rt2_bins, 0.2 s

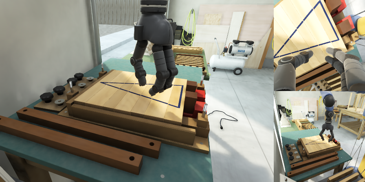R 607 -42 123, 0 0 -100, -94 33 0, 39, tips 0 -31 177, 15 30 178, -15 30 178. Base. Camera 416 316 310, 49 -74 -46, -83 -55 1

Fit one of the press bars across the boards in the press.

0 150 165 123 128 128 88 190 128 128 128 128 128 128 128 128 128 128 128 128
